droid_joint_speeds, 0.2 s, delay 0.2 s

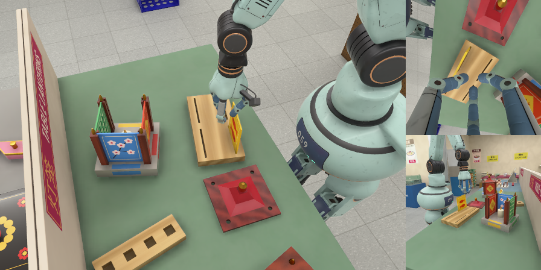R joints 18 11 136 3 27 -10, 311 -106 965, 1 -1 -100, 98 -20 1, 22, tips 0 -19 147, 17 10 147, -16 9 147. Torso joints 308. Base. Camera 583 442 1630, -22 -58 -78, -94 35 1

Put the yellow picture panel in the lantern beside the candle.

[0.06, -0.02, 0.04, 0.09, -0.01, -0.13, 0.85, 0.000, 0.000, 0.000, 0.000, 0.000, 0.000, 0.000, 0.000, 0.000, 0.001, -0.008, -0.001, 0.00]
